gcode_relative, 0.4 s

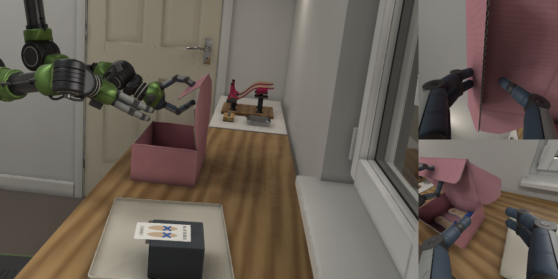R 534 -283 251, 83 36 -43, 40 -92 0, 60, tips 0 -39 146, 12 38 146, -12 38 146. L 661 -9 249, 98 -13 14, 14 -2 -99, 42, tips 0 27 144, 12 -33 146, -12 -33 146. Base. Camera 657 -1600 555, 5 96 -27, 100 -2 9

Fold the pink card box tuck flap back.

T1 G91 G1 X0.0 Y0.0 Z0.0 A0.0 B0.0 C0.0 S60.0
T2 G91 G1 X-48.2 Y19.6 Z30.6 A0.2 B8.9 C0.1 S61.1
T2 M100 (thumb) 0.0 5.3 0.9
T2 M100 (index) 0.0 -8.2 0.6
T2 M100 (middle) 0.0 -7.7 0.6
